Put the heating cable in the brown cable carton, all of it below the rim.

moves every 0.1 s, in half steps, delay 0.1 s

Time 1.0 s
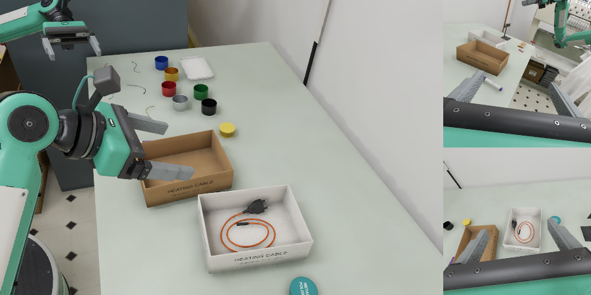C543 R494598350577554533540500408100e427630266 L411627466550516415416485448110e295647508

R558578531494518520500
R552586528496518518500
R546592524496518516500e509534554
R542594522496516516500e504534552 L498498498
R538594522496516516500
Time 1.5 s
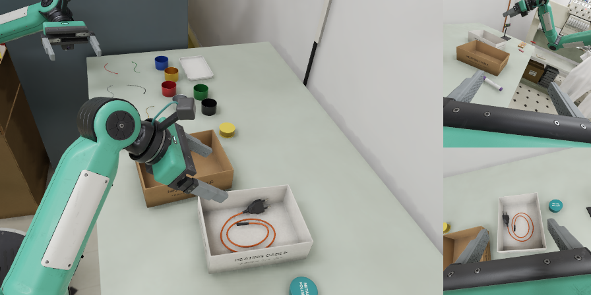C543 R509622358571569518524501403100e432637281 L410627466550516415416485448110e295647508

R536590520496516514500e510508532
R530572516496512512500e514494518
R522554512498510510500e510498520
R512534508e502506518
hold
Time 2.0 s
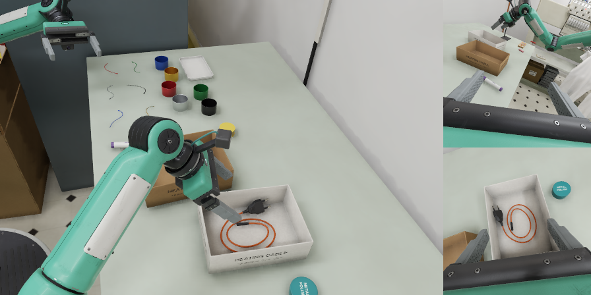C543 R517641362564576509513500401100e434639287 L411627466550516415416485448110e295647508

R498500498500500500500
R498496498
R500498498500500500460
R506508494500500502460
R516522486500502506460
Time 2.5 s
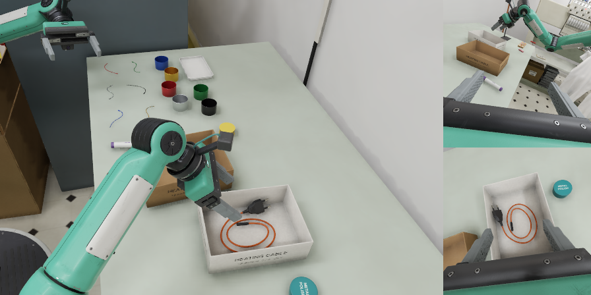C543 R518642362564577508513500401064e434639287 L410627466550516415416485448110e295647508

R528540476498504512469
R540556468498504516500
R538566470498506518500
R528570476498506518500
R518570486498504514500
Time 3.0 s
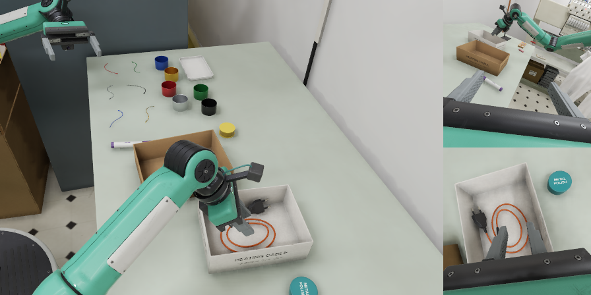C543 R527658355552586504509500400033e435639290 L411627466550516415416485448110e295647508

R510562492500502510500
R502552494500502508500
R498540496
R498524498
R498508500
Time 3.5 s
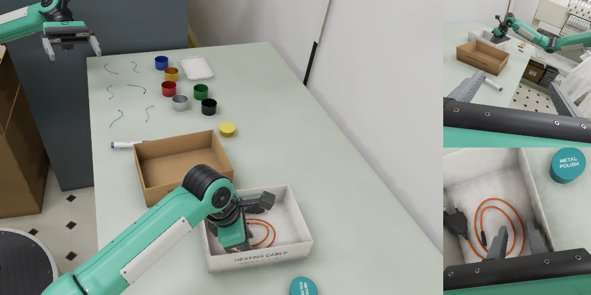C543 R529671353546589503507500400033e434641291 L411627466550516415416485448110e295647508

hold
hold
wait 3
R498496498
hold
hold
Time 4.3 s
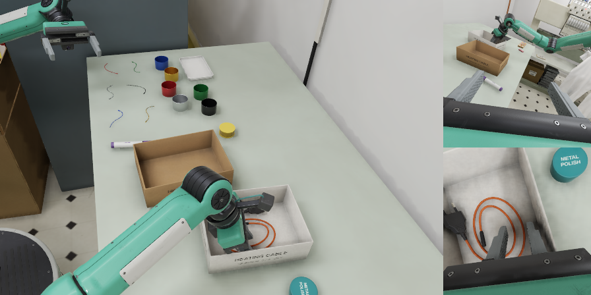C543 R529671354547588503507500400033e434641291 L411627466550516415416485448110e295647508

hold
R498500500
R498504500
R498506498
R498506498
R498506498
R498508500
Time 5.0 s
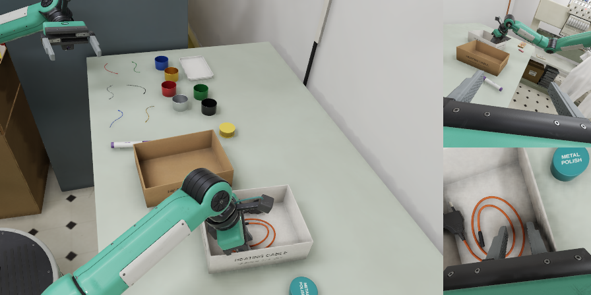C543 R529673353547588503507500400033e433642291 L411627466550516415416485448110e295647508

R498508500
R498498500
hold
hold
hold
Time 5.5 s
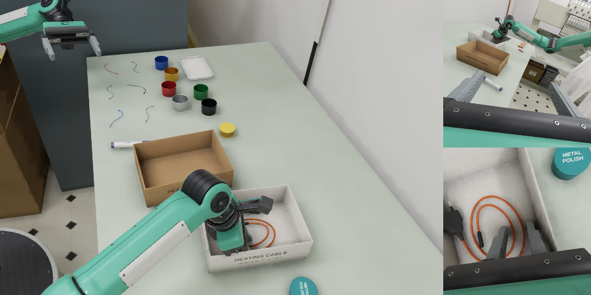C543 R529674354547588503507500400033e433642291 L411627466549516415416485448110e295647508

hold
hold
hold
R498496498500500500467
hold
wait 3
